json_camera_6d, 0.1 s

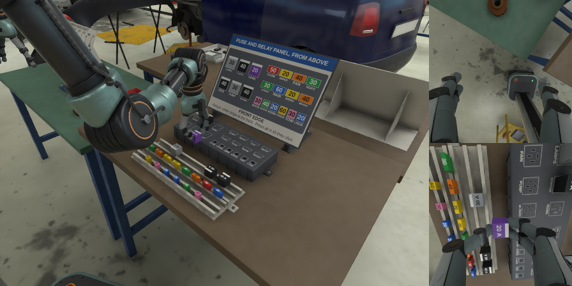R -61 -31 866, 2 78 62, 68 -47 57, 21, tips 0 -20 144, 12 19 146, -12 19 146. L -733 -303 1009, -1 81 59, 96 18 -23, 126, tips 0 75 145, 12 -74 147, -12 -74 147. Base. Camera 1442, 1 -81 -59
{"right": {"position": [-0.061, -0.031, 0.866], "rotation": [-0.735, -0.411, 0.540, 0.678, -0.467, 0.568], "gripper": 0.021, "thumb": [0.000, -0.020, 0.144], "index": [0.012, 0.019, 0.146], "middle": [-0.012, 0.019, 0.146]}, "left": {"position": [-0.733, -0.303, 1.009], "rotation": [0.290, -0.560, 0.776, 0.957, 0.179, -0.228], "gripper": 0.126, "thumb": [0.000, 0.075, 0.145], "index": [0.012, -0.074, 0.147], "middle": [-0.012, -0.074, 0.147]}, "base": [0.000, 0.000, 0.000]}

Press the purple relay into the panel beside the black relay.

{"right": {"position": [-0.031, -0.059, 0.897], "rotation": [-0.735, -0.409, 0.540, 0.677, -0.467, 0.569], "gripper": 0.006, "thumb": [0.000, 0.011, 0.128], "index": [0.012, -0.006, 0.135], "middle": [-0.012, -0.007, 0.134]}, "left": {"position": [-0.732, -0.303, 1.010], "rotation": [0.290, -0.560, 0.776, 0.957, 0.179, -0.229], "gripper": 0.126, "thumb": [0.000, 0.075, 0.145], "index": [0.012, -0.074, 0.147], "middle": [-0.012, -0.074, 0.147]}, "base": [0.000, 0.000, 0.000]}
